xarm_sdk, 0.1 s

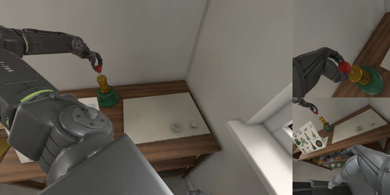R 204 -28 1015, -79 44 -43, 60 70 -39, 81, tips 13 -10 103, 18 89 104, 3 89 105, -11 90 102, -24 88 86. L 276 709 1097, 0 0 -100, -79 -61 0, 34, tips 13 -15 104, 20 -62 105, 5 -62 105, -8 -36 47, -18 -35 43. Base. Head 50 47. Camera 102 63 1500, 43 52 -73, 77 -64 0
right.set_servo_cartesian([204.0, -28.1, 1014.9, -137.8, -55.0, 102.7])
right.set_gripper_position(850)
right.move_thumb(12.6, -10.3, 103.3)
right.move_index(17.7, 89.0, 104.3)
right.move_middle(3.3, 89.5, 105.3)
right.move_ring(-10.5, 89.9, 102.2)
right.move_little(-23.6, 87.8, 85.8)
left.set_servo_cartesian([276.4, 709.1, 1096.9, 179.8, -0.1, -52.4])
left.set_gripper_position(360)
left.move_thumb(12.6, -15.1, 104.4)
left.move_index(20.2, -61.6, 105.1)
left.move_middle(5.1, -61.9, 105.4)
left.move_ring(-8.2, -35.6, 47.3)
left.move_little(-18.2, -34.6, 42.8)
base.move(0.0, 0.0, 0.0)
head.move(50.4, 47.2)

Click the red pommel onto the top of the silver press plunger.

right.set_servo_cartesian([204.0, -27.9, 1014.9, -137.8, -55.0, 102.7])
left.set_servo_cartesian([276.6, 709.4, 1089.9, 179.8, 0.0, -52.4])
left.set_gripper_position(202)
left.move_thumb(14.8, -44.9, 94.4)
left.move_index(18.1, -46.3, 101.1)
left.move_middle(4.9, -46.4, 100.2)
left.move_ring(-8.3, -35.3, 47.5)
left.move_little(-17.9, -34.1, 43.2)
head.move(50.3, 47.1)
